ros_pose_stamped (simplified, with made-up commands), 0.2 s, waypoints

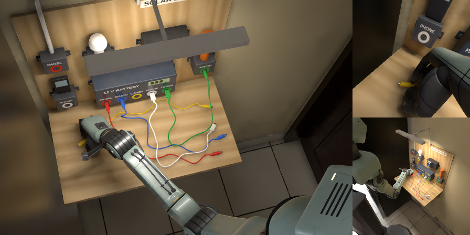R 734 83 920, 14 27 -95, 95 -31 5, 13, tips 22 34 128, 23 79 131, 8 53 90, -13 49 80. Base. Camera 134 317 2405, 29 -32 -90, -64 -76 7
pose: {position: {x: 0.7343, y: 0.0835, z: 0.9205}, orientation: {x: -0.796, y: -0.585, z: -0.138, w: 0.069}}
gripper: {position: 0.0129}
thumb: {thumb_x: 0.0222, thumb_y: 0.0339, thumb_z: 0.1283}
index: {index_x: 0.0231, index_y: 0.0790, index_z: 0.1307}
middle: {middle_x: 0.0081, middle_y: 0.0527, middle_z: 0.0897}
ring: {ring_x: -0.0134, ring_y: 0.0486, ring_z: 0.0795}
base: {forward: 0.0000, left: 0.0000, turn_left: 0.000}

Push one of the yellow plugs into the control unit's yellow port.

pose: {position: {x: 0.7449, y: 0.0855, z: 0.9104}, orientation: {x: -0.799, y: -0.580, z: -0.143, w: 0.069}}
gripper: {position: 0.0131}
thumb: {thumb_x: 0.0222, thumb_y: 0.0337, thumb_z: 0.1284}
index: {index_x: 0.0227, index_y: 0.0790, index_z: 0.1306}
middle: {middle_x: 0.0081, middle_y: 0.0528, middle_z: 0.0896}
ring: {ring_x: -0.0134, ring_y: 0.0484, ring_z: 0.0794}
base: {forward: 0.0001, left: 0.0000, turn_left: 0.000}
